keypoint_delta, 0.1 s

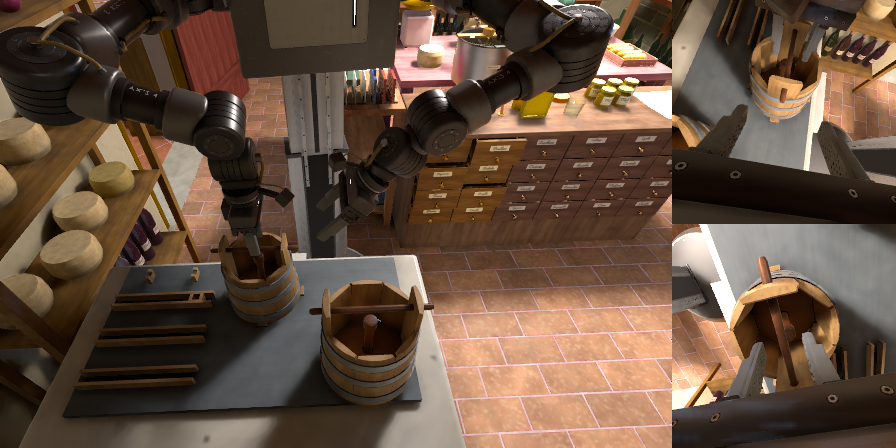R -179 567 529, 2 100 0, 4 0 -100, 42. L -32 511 537, -67 74 -2, -3 0 100, 80. Base. Camera 774, -1 70 71, 100 1 0

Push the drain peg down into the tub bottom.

R499520499 L499500500 B500500500
